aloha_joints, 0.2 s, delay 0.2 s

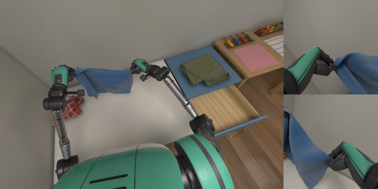R joints 33 31 -17 104 49 -49 17, 609 -130 1087, 39 51 -77, 84 14 52, 0, tips 17 36 125, 22 49 125, 5 48 126, -12 47 121, -28 88 110. L joints 37 19 -10 117 14 -62 13, 610 176 1210, 72 -10 -69, -68 11 -73, 1, tips 19 -37 125, 22 -54 127, 1 -52 126, -13 -47 122, -28 -49 109. Torso joints 312. Base. Camera 50 -70 1714, 51 -9 -86, -31 -95 -9
[0.648, 0.331, -0.170, 2.043, 0.246, -1.090, 0.231, 0.01, 0.019, -0.037, 0.125, 0.022, -0.054, 0.127, 0.001, -0.052, 0.126, -0.013, -0.047, 0.122, -0.028, -0.049, 0.109, 0.581, 0.546, -0.300, 1.820, 0.851, -0.849, 0.300, 0.00, 0.017, 0.036, 0.125, 0.022, 0.049, 0.125, 0.005, 0.048, 0.126, -0.012, 0.047, 0.121, -0.028, 0.088, 0.110, 0.312, 0.000, 0.000, 0.000]

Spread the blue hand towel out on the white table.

[0.681, 0.347, -0.159, 1.939, 0.310, -1.024, 0.189, 0.00, 0.021, -0.079, 0.101, 0.018, -0.024, 0.112, 0.005, -0.038, 0.119, -0.013, -0.048, 0.122, -0.027, -0.049, 0.109, 0.688, 0.510, -0.343, 1.829, 0.619, -0.875, 0.338, 0.00, 0.021, 0.078, 0.101, 0.018, 0.025, 0.112, 0.005, 0.037, 0.119, -0.013, 0.047, 0.122, -0.028, 0.089, 0.110, 0.312, 0.000, 0.000, 0.000]
